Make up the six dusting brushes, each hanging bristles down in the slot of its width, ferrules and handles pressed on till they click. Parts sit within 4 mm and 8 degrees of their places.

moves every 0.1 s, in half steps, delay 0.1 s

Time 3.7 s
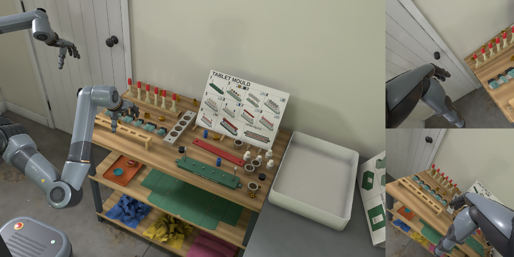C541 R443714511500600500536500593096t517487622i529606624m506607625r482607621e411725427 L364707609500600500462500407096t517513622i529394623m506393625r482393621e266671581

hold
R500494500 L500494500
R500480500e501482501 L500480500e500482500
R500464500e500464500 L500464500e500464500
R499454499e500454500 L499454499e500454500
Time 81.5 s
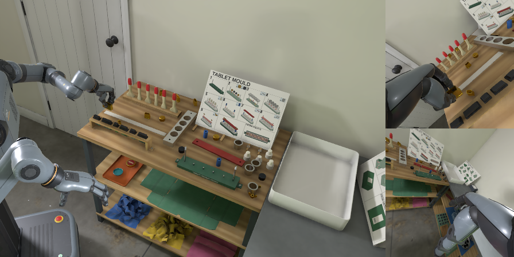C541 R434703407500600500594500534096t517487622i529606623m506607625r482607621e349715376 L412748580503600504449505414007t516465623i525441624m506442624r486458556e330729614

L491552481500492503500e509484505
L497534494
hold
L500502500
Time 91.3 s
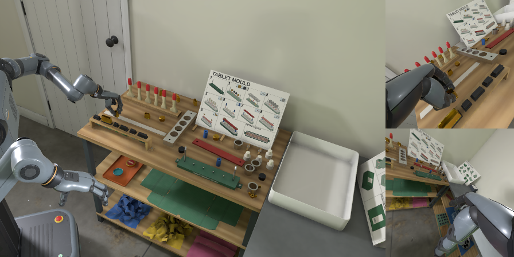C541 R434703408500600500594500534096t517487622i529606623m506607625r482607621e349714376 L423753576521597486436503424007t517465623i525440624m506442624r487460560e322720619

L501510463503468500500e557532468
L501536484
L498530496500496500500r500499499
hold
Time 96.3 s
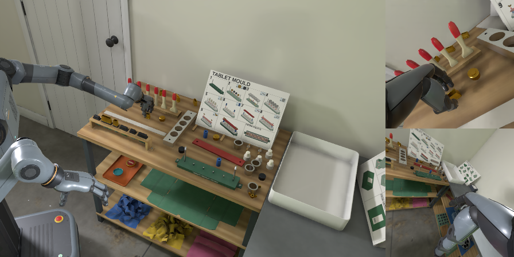C541 R434703408500600500594500534096t517487622i529606623m506607625r482607621e349714376 L458776608501600499461500408030t517477624i526431625m506431625r487459566e357723601

L500510500500500500500t500495500i499506500m500505500
L500502500t500496500i499506500m500505500
Lt500495500i499506500m500505500
Lt500495500i499506500m500505500
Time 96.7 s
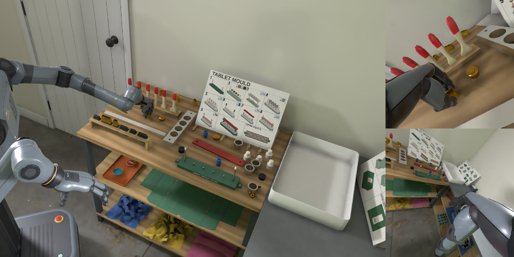C541 R434703408500600500594500534096t517487622i529606623m506607625r482607621e349714376 L458780608501600499463500407016t517471624i525439625m506438625r487459566e357724600

Lt500495500i499506500m500505500
L500496500t500499500i500502500m500501500
L500476497t502485495i499508497m500506497r500500499
L497450489t504471488i499515493m500512493r500500497
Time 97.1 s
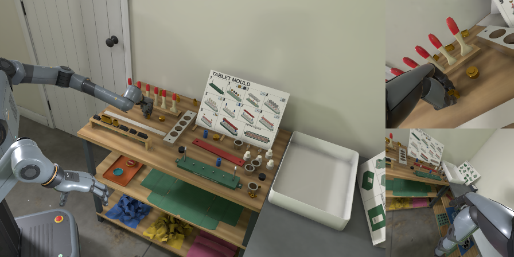C541 R434703408500600500594500534096t517487622i529606623m506607625r482607621e349714376 L458779608501600499463500407011t516469624i524442626m506441625r487459566e357724600

L491432457500502500500t505462481i498520490m500517490
L482428422503506500500r500500497e500486508
L478432396503508500500i498522490m500517491r500500497e506488503
L475440385503508500500e514496491
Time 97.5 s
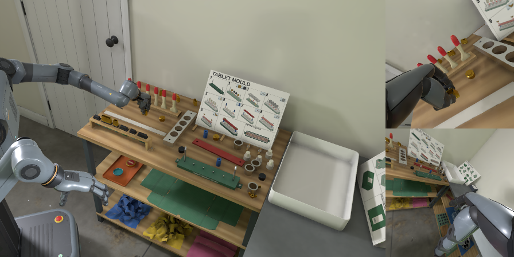C541 R434703408500600500594500534096t517487622i529606623m506607625r482607621e349714376 L455765596502600501460502408007t516466623i524442625m506441624r487459563e357721602

L475446379501508501500r500500497e522498482
L475446379501508501500e529498475
L476458384503508500500m500518491r500499497e533500467
L477476392503508500500
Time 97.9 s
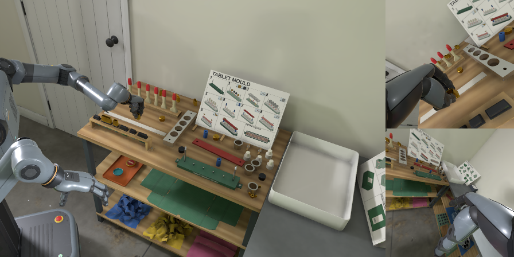C541 R434703408500600500594500534096t517487622i529606623m506607625r482607621e349714376 L449753571503600502455503411007t516466623i524442625m506441624r487459559e361720599

L484510429
L494536471r500499498
L498532496
L499514501
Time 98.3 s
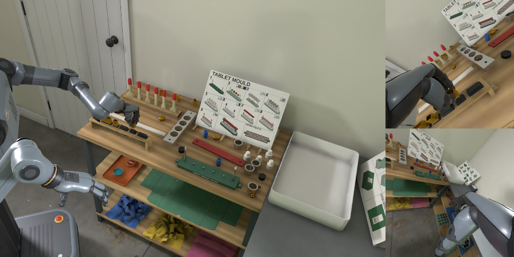C541 R434703407500600500594500534096t517487622i529606623m506607625r482607621e349714376 L446755559503600504452505412007t516466623i524442625m506441624r487458557e364723593

hold
hold
L501508499501492499500
L503518500506486497500
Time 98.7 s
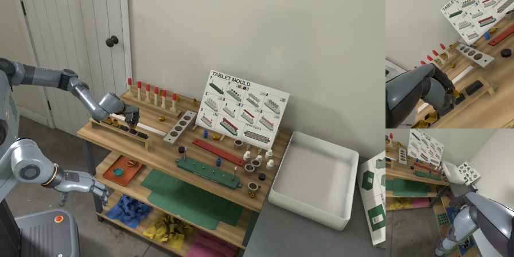C541 R434703407500600500594500534096t517487622i529606623m506607625r482607621e349714376 L446757559503600503453504412007t516466623i524442625m506441624r486457556e364724593

L501518499504490498500
L500510500501496499500
L499506501
L499506501
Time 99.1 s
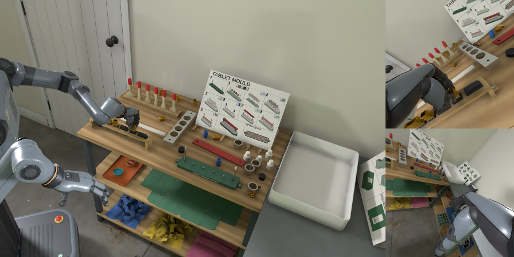C541 R434703407500600500594500534096t517487622i529606623m506607625r482607621e349714376 L446760559504600506458507409007t516466623i524442625m506441624r486457556e365725591

L500506500
L500506500
L500504500
L500502500
